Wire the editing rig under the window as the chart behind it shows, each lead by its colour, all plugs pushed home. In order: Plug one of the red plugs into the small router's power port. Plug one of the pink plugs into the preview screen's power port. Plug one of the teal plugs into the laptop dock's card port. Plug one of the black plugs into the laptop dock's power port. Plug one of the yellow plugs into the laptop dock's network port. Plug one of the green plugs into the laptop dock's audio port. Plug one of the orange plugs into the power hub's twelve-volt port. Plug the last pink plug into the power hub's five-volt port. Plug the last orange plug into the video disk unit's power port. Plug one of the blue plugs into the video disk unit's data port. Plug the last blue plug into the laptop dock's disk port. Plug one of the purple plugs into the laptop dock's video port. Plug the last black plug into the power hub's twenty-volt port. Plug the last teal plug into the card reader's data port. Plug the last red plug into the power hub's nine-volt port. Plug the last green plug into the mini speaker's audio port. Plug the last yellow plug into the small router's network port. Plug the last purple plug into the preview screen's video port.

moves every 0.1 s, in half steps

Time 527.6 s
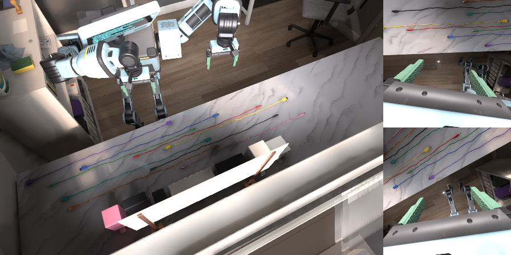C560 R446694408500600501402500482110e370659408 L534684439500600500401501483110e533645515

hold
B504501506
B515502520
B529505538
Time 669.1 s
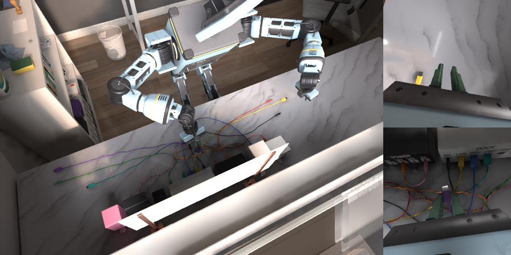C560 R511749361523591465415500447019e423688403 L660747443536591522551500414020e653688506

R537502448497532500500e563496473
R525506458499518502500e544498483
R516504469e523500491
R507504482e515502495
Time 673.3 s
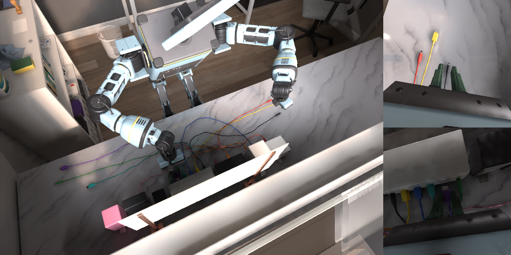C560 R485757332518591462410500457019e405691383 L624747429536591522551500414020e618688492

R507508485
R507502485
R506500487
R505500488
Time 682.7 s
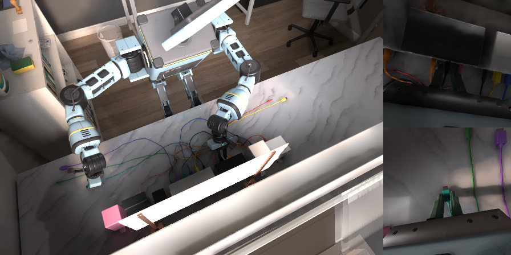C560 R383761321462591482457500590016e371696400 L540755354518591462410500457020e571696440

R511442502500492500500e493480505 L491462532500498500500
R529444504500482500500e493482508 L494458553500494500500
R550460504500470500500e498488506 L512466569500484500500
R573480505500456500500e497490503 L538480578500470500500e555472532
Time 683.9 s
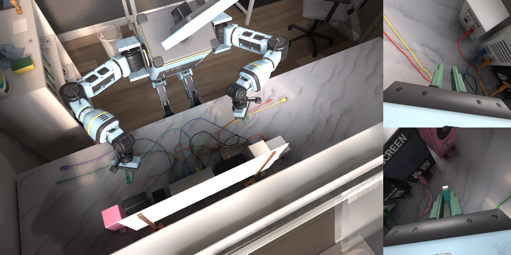C560 R433750326497591458400499507016e375690398 L576747406540591486469499405020e604684467

R596500512501442498500 L585502592503448500500
R598496509500442500500 L583498590501450498500
R590504506500448500500 L583502593501450498500
R575506496501458498500 L583502593500450500500e537504585
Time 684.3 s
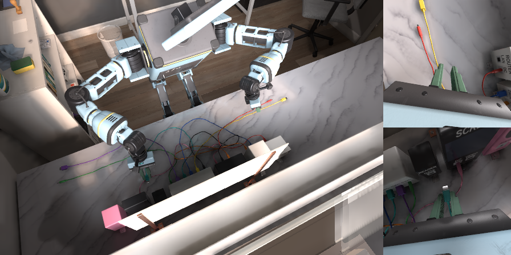C560 R453750327514591460406500466016e381690393 L594747425542591502506499400020e614685483

R553512488501472498500 L582500592500450500500
R534514479498486499500 L580500591503450500500
R518514479 L576502584503454500500
R507508485 L566500573500460500500
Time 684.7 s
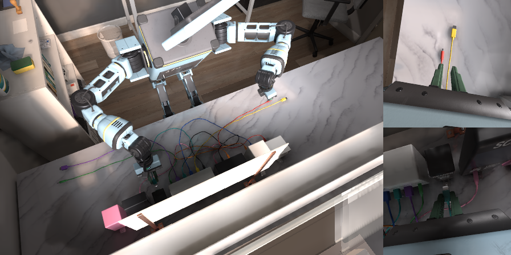C560 R460753323518591462410500457016e388691389 L611747444538591517541500409020e621688503

R501504493500500500500 L548498555500470500500
L526498531501482498500
L512500513501492498500e499496507
Re501494498
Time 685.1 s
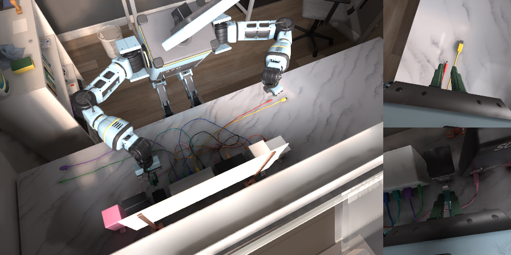C560 R460754323518591462410500457016e388691389 L617747451536591522551500414020e622689511

hold
hold
hold
hold
hold
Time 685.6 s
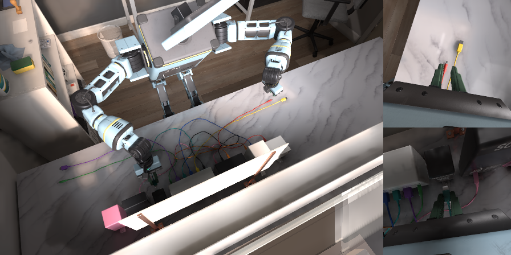C560 R460753323518591462410500457016e389690389 L617747451536591522551500414020e622689511

R504506495
R506514490
R506518487
R503516487
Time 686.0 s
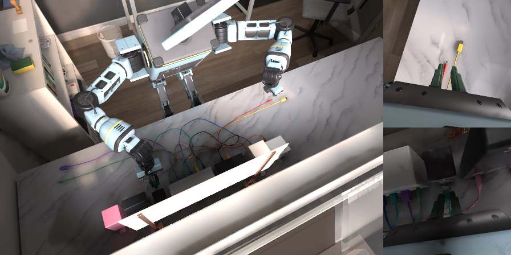C560 R461756320518591462410500457016e391692388 L617747451536591522551500414020e622689511

R503508487
R506502487
R508500488
R505500488
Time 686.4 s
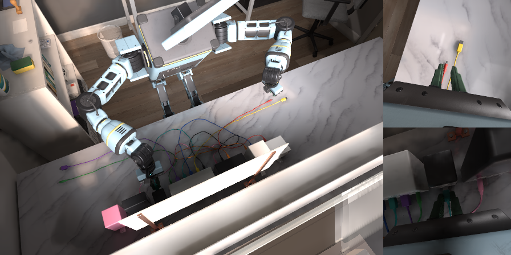C560 R463757318518591462410500457016e393692387 L617747451536591521551500414020e622689511

hold
R502500494
hold
hold
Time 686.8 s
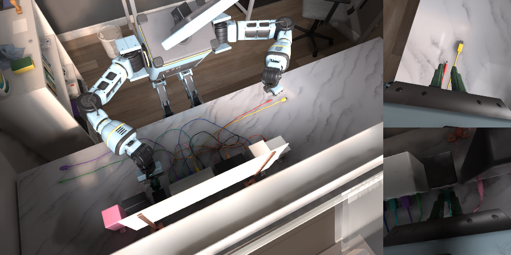C560 R463757317518591462410500457016e394692386 L616747451536591521551500414020e622689511

R506500487 L498514499
R510500479 L497530497500502500500
R510500479 L498552496500506500500
R506502487 L498568493500508500500
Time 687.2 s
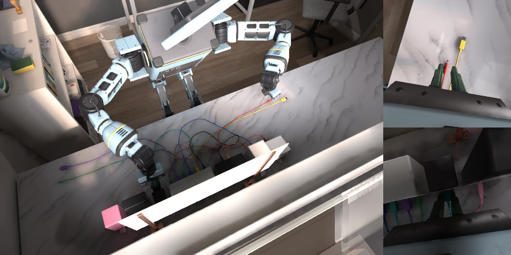C560 R463757316517591463410500457016e396693385 L616755450537591520549500413020e622691510

R501500496 L498564496
R499500502 L500550497
L501530498
R500500503 L500516500
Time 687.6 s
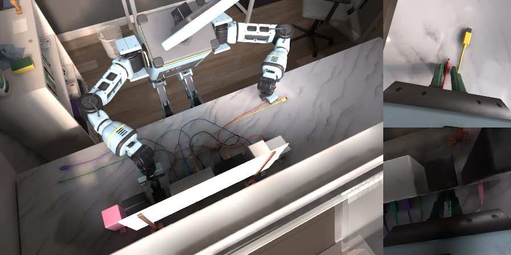C560 R463757316518591462410500457016e395693386 L616764450537591520548500412020e622695508

hold
hold
R500500503502500501510 L499504502500500500481
R500500503502500501508
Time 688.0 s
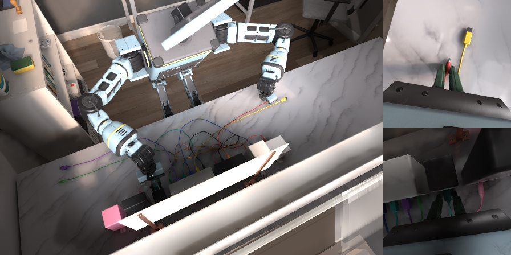C560 R463757316518591462410500457026e395693386 L616764450538590520548500412010e622695508

R500500500
L501504498
L501502498
R500498500 L501498498
R497492503 L501490498
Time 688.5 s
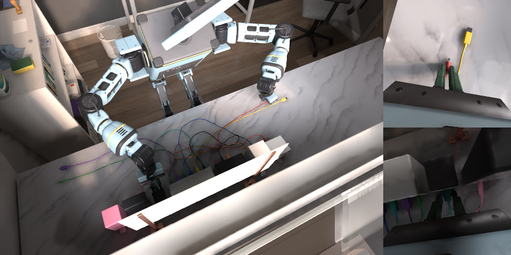C560 R463757316518591462410500457024e395693386 L616764450537590520548500412010e622695508

R494476513e483482507 L500470500
R486462525 L497450497500502500500e500480506
R470456535500506500500 L488444487500510500500
R449460538500514500500 L477448469500518500500
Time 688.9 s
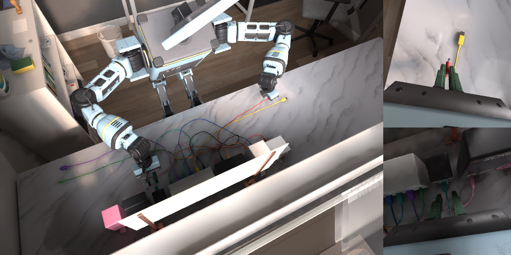C560 R458749322516591461408500460024e389688389 L614754448538591518543500410010e622692508

R420476531501528498500 L456466446502532501500
R396488516500542500500 L438482425500544500500e485478432
R380498504500550500500 L429494414500552500500e479476421
R374500499500552500500 L425498409500554500500
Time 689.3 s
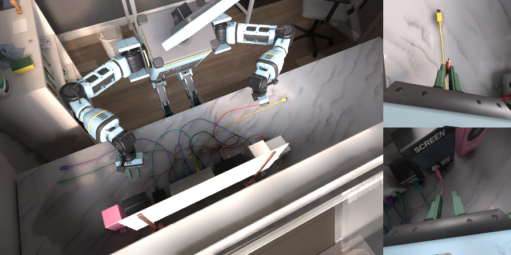C560 R438746325506591458401500486024e375690397 L603750434542591507516500401010e619687495

R372500498500554500500 L424498408499554502500
R372500498502556501500e460506537 L423500409499556502500
R371502499502556501500 L423500409500556500500e463494426
R372500501499554502500 L421500408500556500500e459494428
